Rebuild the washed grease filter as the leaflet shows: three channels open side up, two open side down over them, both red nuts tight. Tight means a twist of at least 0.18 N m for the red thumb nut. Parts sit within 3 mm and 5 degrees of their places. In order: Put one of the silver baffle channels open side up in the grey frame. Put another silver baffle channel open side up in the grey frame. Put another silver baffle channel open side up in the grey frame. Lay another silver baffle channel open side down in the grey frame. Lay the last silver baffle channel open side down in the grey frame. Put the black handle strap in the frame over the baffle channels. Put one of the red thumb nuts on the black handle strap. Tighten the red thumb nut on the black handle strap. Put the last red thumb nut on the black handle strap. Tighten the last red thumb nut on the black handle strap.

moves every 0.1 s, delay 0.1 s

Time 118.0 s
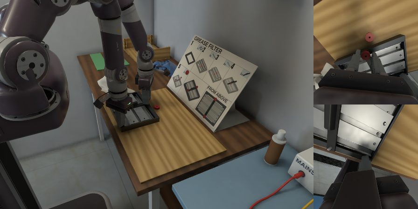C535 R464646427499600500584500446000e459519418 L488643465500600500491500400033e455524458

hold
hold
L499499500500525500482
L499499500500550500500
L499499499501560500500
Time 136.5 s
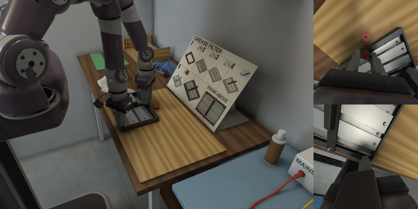C535 R464646427499600500584500446000e459519418 L488643465500600500461500408033e455524458

L499499500501558500500
L499499499501559500500
L499499499501558500500
L499499499500558500500
L499499499500559500500
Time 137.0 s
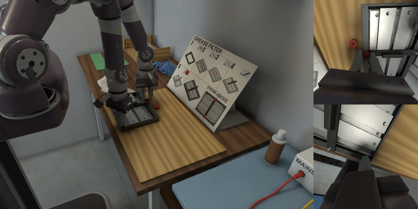C535 R464646427499600500584500446000e459519418 L488643465500600500400500500024e455524458

L499499499500558500500
L499499499501558500500
L499499499501558500500
L499499499501559500500
L499499499501558501500
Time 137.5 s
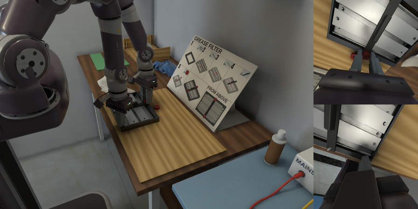C535 R464646427499600500584500446000e459519418 L488643465501600500453500588024e455524458

L499499499501558501500
L499499499501559500500
L499499499501559500500
L499499499501559500500
L499499499501559500500
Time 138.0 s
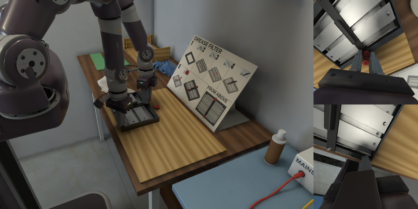C535 R464646427499600500584500446000e459519418 L488643465500600500555500584024e455524458

L499499499501560500500
L500499499501560500500
L499499499500560500500
L499499499500560500500
L499499500501556500500
